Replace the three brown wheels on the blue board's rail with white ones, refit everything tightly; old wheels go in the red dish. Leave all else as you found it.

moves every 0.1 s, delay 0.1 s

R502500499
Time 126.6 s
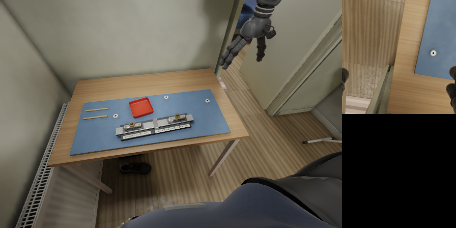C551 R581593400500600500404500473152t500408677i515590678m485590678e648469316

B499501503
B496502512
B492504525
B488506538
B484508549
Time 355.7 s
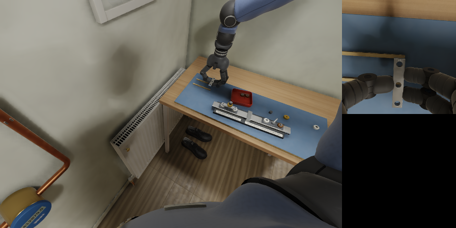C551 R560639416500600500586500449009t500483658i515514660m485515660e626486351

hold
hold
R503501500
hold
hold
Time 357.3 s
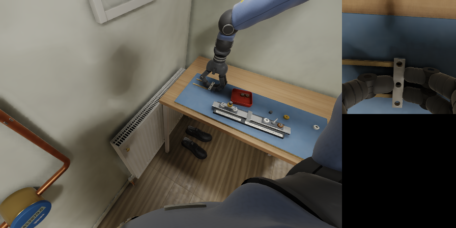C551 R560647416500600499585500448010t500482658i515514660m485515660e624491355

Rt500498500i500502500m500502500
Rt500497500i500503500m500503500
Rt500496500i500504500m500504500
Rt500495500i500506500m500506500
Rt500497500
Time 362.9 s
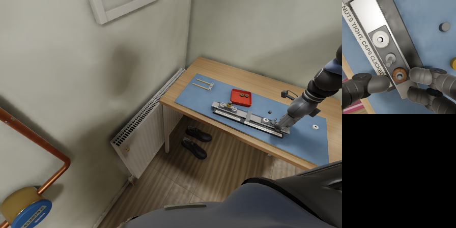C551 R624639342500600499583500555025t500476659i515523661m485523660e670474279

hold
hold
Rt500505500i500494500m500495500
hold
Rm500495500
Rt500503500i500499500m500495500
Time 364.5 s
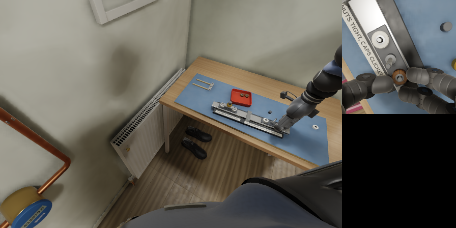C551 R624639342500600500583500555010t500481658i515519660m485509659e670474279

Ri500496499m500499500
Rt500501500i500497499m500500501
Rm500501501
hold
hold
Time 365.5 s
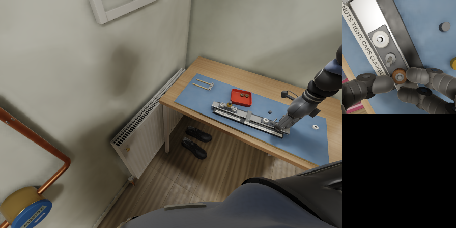C551 R624637342500600500583500555010t500481658i515519660m485509659e669472277

R501478500500501500500
R500475502500503501500e488485498
R498475507499508502500
R492483518498519503500
R487492529498530505500
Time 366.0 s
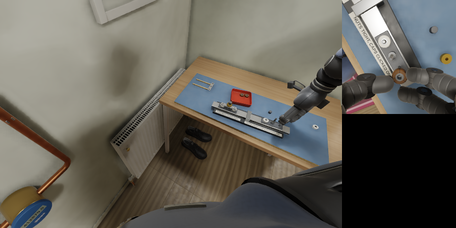C551 R622624347498600499590502543010t500481658i515519660m485509659e665465273

R483499538499539507500
R481501541500544508500t500503499i500497499m500499500
R479501541501546508500
R478501542502547508500t500504498i500496498m500498499e515534526
R478502542504546508500e512534526
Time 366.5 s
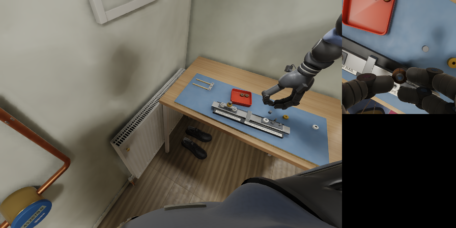C551 R612624366487599503595514474010t500482659i515519660m485508659e673479281

R478504541505545507500i500495498
R480509537506541506500m500499500
R483514532506536504500
R485517528505532503500
R486517525505529502500e500533540
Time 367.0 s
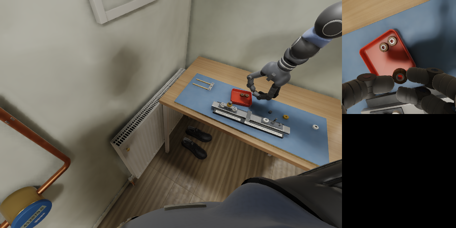C551 R601628386486597522551526418009t500482658i515519661m485507659e678496293

R488515520505524502500
R491513517505520501500
R491512516504520501500e473485543
R491511516504519501500e463471547
R492507514504516500500
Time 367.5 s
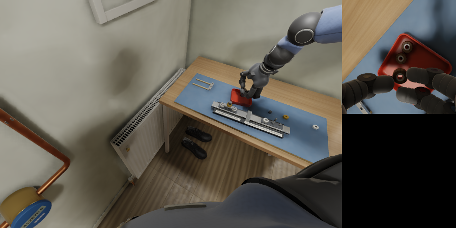C551 R594635399497594533509533406009t500482658i515519661m485507659e671497309

R494504510503512500500
R498503505502507501500
Rt500503499
Rt500502500i500496499m500501501
hold
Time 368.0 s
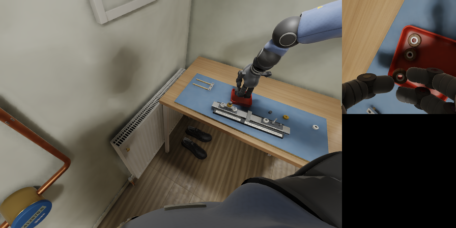C551 R592636402500593536497536407009t500482659i515519661m485507659e667495315

Rt500502499
hold
R503500499
hold
hold
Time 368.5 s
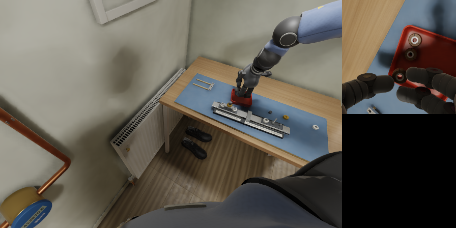C551 R593636402500593536498536407009t500482659i515519661m485507659e667495314

hold
R503502499
R504504499500501499500
R504507499
R504509500500501500500
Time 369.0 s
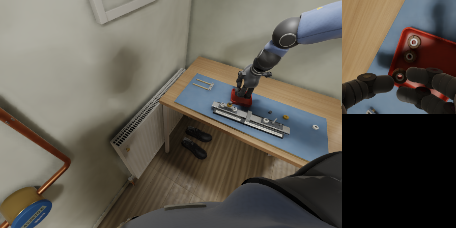C551 R593638402502593536497536407009t500482659i515519661m485507659e666495316

R504511500
R503513499
R502512499
R502509499
R502505499
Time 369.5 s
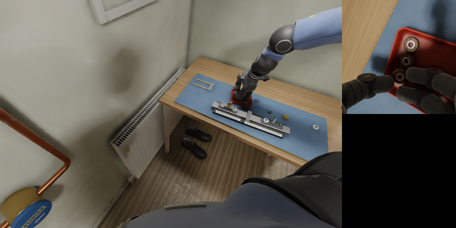C551 R594644402502593535497536407009t500482659i515519661m485507660e666498318

R501503499500500500500i500497499
Rt500501500i500499500
Rt500499500i500502500m500502500
Rt500493500i500508500m500513500
Rt500494500i500505500
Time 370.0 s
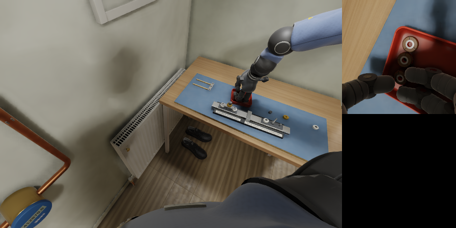C551 R594644402502594535497535407012t500481659i515519660m485511659e666498319

Ri500502500
Rt500499500m500505501
hold
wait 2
R502496499
R503491499t500499500i500502500m500503500
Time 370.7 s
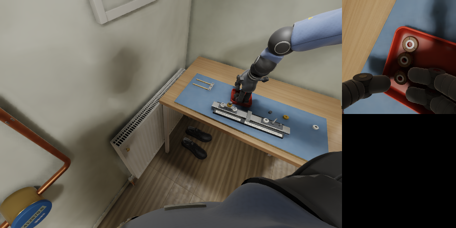C551 R594644402502594535497535407022t500477659i515522660m485521660e666498318

R505487497500499500500m500502500
R508486495499498500500
R518491489498495500500t500499500
R527496484497492500500e512503480
R532500480496490500500e505491481
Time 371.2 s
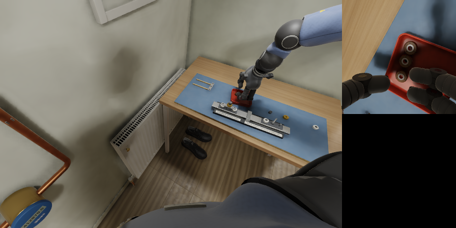C551 R600638398499594533504533406025t500476658i515523660m485523660e673498307

R533500479496489499500e493471486
R534500478496488499500e485461490
R539499475495486499500e489468486
R545499471494484499500e495479482
R549501468494483498500e497483482
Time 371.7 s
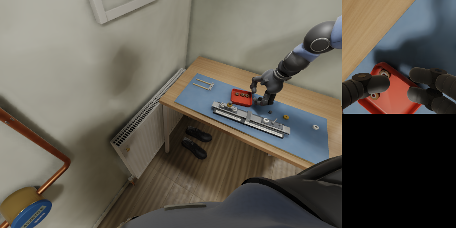C551 R616638387494597525524526406025t500475658i515523660m485523660e671483292

R551502467494482497500e494483486
R551501466494482497500e492482490
R551500466493482497500e490482494
R551500466494481496500e489483498
R550502466494481496500e488485503
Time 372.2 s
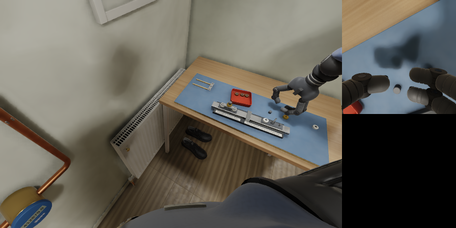C551 R642638369492599512555515418025t500475658i515524660m485523660e667471282

R551501465494481495500
R551501466494482495500
R546501468495483495500e494494502
R539501473496485495500e497497501
R529501479497489497500e497498505
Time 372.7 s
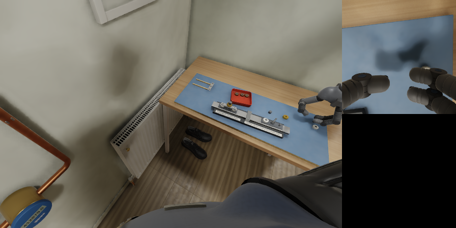C551 R669638350498600501581502442025t500475658i515524660m485523660e663465279

R519501488498494498500
R510502494499497498500
hold
hold
R501501499
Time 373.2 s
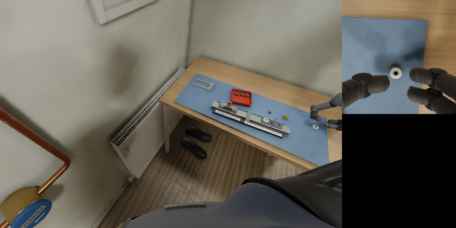C551 R674638347500600499585499447025t500475658i515524660m485523660e662464279

hold
hold
R500502500
hold
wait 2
R500503498
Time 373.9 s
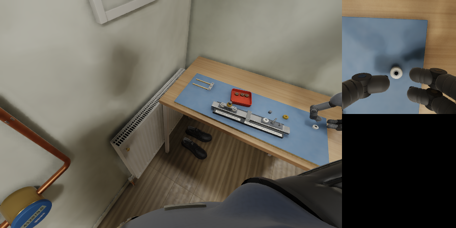C551 R674638347501600499584499447025t500475658i515524660m485523660e662464279

R498506497
R496510496501500501500
R496513496
R497516496
R499517498
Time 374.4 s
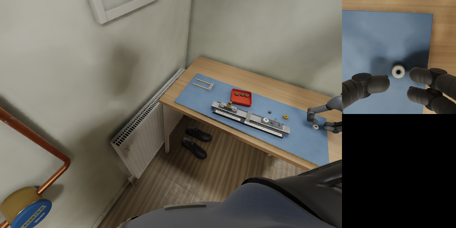C551 R671644346500600500584500446025t500475658i515524660m485523660e664467280

R501515499
R501512500
R501508499
R501505499
hold
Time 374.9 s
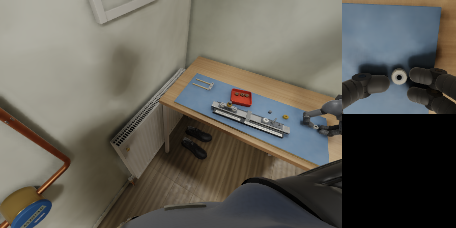C551 R671648346500600500584500446025t500475658i515523660m485523660e666470282

hold
Rt500504500i500495500m500496500
Rt500505500m500495500
Rt500505500i500495500m500495500
Rt500503500i500495500m500495500
Rt500498500i500499500m500495500
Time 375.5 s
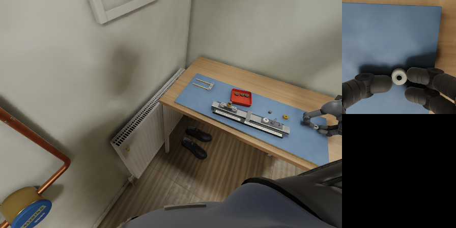C551 R671648346500600500584500446016t500480659i515519661m485518660e666470282

Ri500500499m500495500
Rm500495500
Rm500495500
Rm500495500
Rt500502500m500499500
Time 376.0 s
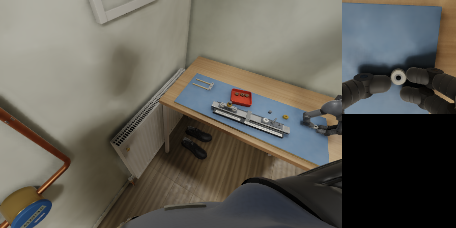C551 R671648346500600500584500446015t500478659i515519660m485511660e666470282

Rt500504499i500498499m500499499
Rt500506498i500496499m500498498
hold
Ri500496499
Rt500503499i500495499
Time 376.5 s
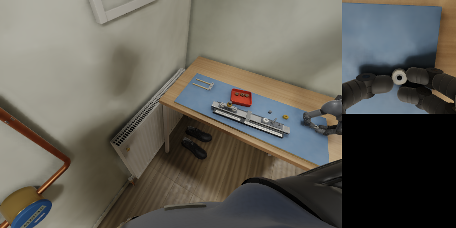C551 R671648346500600500584500446010t500481658i515519660m485508659e666470282

Rm500499500
Ri500495498
hold
R501500500
R501498500
R501493499
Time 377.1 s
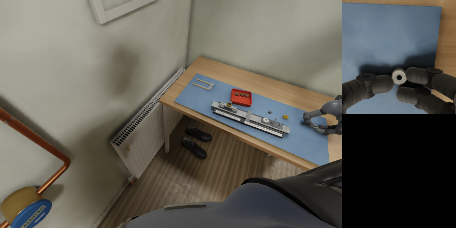C551 R671648346500600500584500446009t500481658i515518660m485507659e666470281

R500487499500499500500
R497478499500497500500
R491470498500493501500
R481466497500486501500
R469467497500478500500
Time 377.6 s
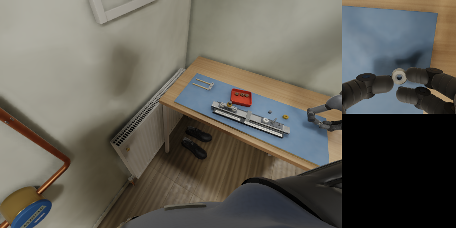C551 R667634345499600501590501456009t500481658i515518660m485507659e659460276

R455475496499469500500e488486494
R446484495499462500500e507503487
R443493495500459501500e507507497
R445498495500459501500e497500515
R448501496499463501500e502507518
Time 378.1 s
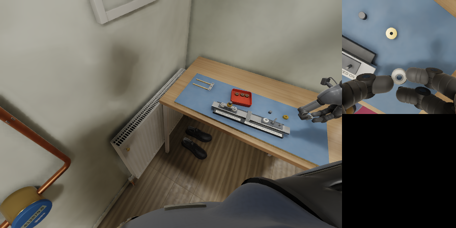C551 R642626344500600501599500515009t500481658i515518660m485507659e656455272

R456501497499470501500e511516513
R471502497500479501500e509514512
R484501497500487501500
R493501499500494501500
hold
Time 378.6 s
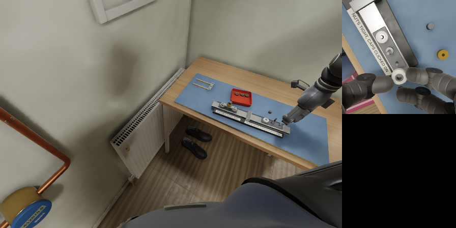C551 R625625342500600500584500555009t500481658i515518660m485507659e659459273

hold
R502501499
R502502499
R502509499
R502517500
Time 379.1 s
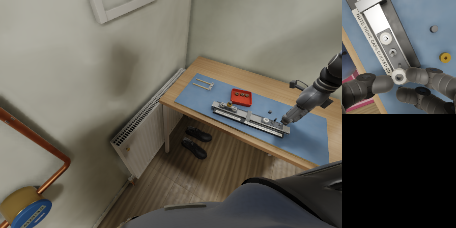C551 R625627342500600500584500555009t500481658i515518660m485507659e660460274

R502523500
R502525499
R501522498
R501517499
R501511499
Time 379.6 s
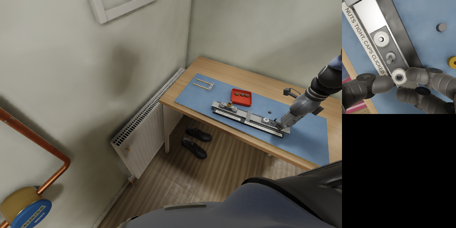C551 R624637342499600500584501555009t500481658i515518660m485507659e665468280

R502507499
hold
hold
hold
Rt500502499i500497499
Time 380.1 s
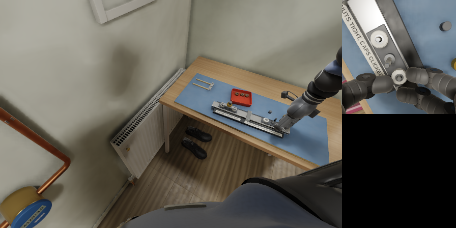C551 R625639342499600500584501555009t500481658i515518660m485507659e666469281

Rt500500499i500499500
Rt500498500i500502500m500502500
Rt500497500i500503500m500503500
Rt500496500i500504500m500505500
Rt500494500i500506500m500512501
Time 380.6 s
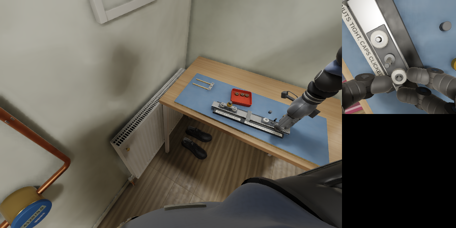C551 R625639342499600500584501555014t500478659i515520660m485509658e666469281

Rt500497500i500503500m500513501
Rt500499500i500501499
hold
Rt500501500i500499500
R501499499i500499500
